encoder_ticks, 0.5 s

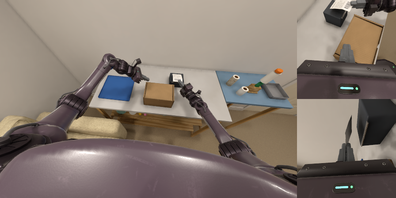R joints 21 23 -30 57 -7 28 117, 690 -168 907, 86 51 -1, -2 0 -100, 0. L joints 44 28 -34 68 -69 -8 29, 621 83 972, 25 -70 -67, -94 -34 0, 0. Torso joints 820. Base. Camera 125 9 1516, 52 7 -85, 13 -99 0
2284,2307,1706,2696,1969,2362,3377,0,2547,2366,1665,2825,1264,1962,2374,0,820,0,0,2048

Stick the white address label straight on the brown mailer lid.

2084,2369,1716,3097,2015,2075,3411,0,2548,2365,1664,2822,1264,1962,2373,1,820,0,0,2048
